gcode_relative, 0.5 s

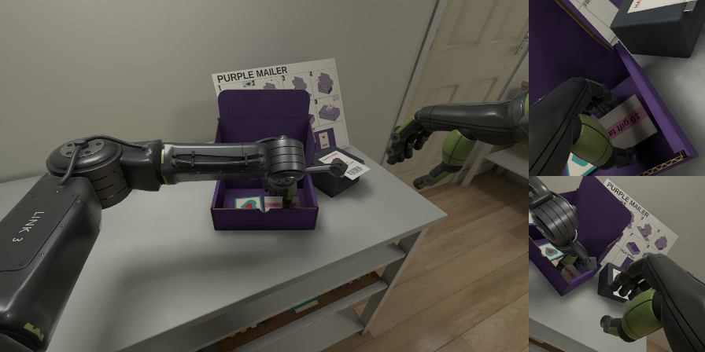R 457 -127 235, 15 20 -97, 77 59 25, 36, tips 15 21 125, 21 72 126, 4 72 125, -13 72 122, -28 75 109. L 558 73 22, -2 0 -100, -97 -24 2, 59, tips 15 -10 125, 21 -85 126, 4 -84 126, -12 -83 121, -27 -90 109. Base. Head 13 37. Camera 107 18 457, 77 18 -61, 22 -97 0

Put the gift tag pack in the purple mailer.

T2 G91 G1 X0.0 Y0.3 Z-4.8 A0.0 B0.0 C0.0 S44.5
